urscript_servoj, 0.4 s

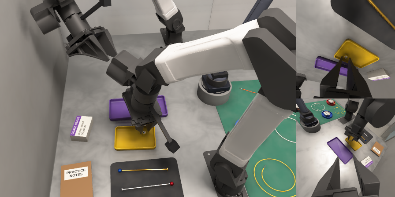R joints 22 27 84 82 41 45, 304 -42 159, -41 65 -64, 58 73 36, 40. L joints 42 -9 135 37 79 -31, 237 123 26, 8 -35 -93, 97 25 -1, 19. Camera 303 583 635, -11 -68 -72, -99 16 0
servoj([0.3798, 0.4638, 1.4680, 1.4327, 0.7178, 0.7868]) # right
rq_move(118) # right
servoj([0.7395, -0.1611, 2.3554, 0.6409, 1.3706, -0.5456]) # left
rq_move(191) # left

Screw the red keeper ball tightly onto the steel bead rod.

servoj([0.7398, -0.1427, 2.3679, 0.6063, 1.3706, -0.5456]) # left
